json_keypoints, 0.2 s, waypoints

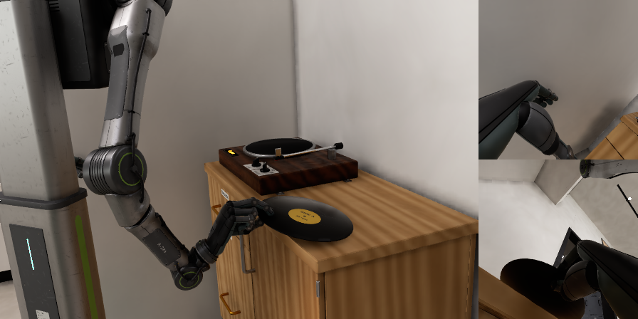R 101 -531 47, 57 -82 -1, 0 -1 100, 0, tips 18 49 147, 23 64 149, 8 62 148, -11 48 74, -25 47 67. L 337 285 39, 55 -65 -53, -79 -61 -8, 114, tips 18 13 147, 25 -124 148, 5 -124 149, -15 -125 145, -33 -123 122. Camera -932 -983 499, 86 43 -26, 43 -90 -7
{"right": {"points": [32.3, -432.3, 47.6, 100.5, -530.9, 36.8, 100.6, -531.1, 56.8], "thumb": [17.9, 49.0, 147.0], "index": [23.3, 63.7, 149.1], "middle": [8.0, 62.5, 148.4], "ring": [-11.3, 47.9, 73.8], "little": [-24.6, 46.7, 66.9]}, "left": {"points": [270.6, 362.7, 102.0, 284.2, 244.1, 33.8, 389.9, 326.1, 44.2], "thumb": [17.9, 12.6, 147.0], "index": [25.1, -124.1, 148.4], "middle": [4.7, -124.5, 149.1], "ring": [-14.9, -125.2, 144.7], "little": [-33.4, -123.0, 122.4]}}

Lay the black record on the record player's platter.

{"right": {"points": [47.9, -437.4, 109.7, 117.5, -535.2, 99.8, 117.5, -535.2, 119.8], "thumb": [23.0, 86.9, 127.4], "index": [23.2, 42.2, 138.8], "middle": [5.6, 43.7, 137.7], "ring": [-12.3, 47.9, 70.8], "little": [-24.6, 46.7, 63.9]}, "left": {"points": [270.7, 362.4, 102.1, 284.1, 243.8, 33.9, 389.8, 325.9, 44.1]}}
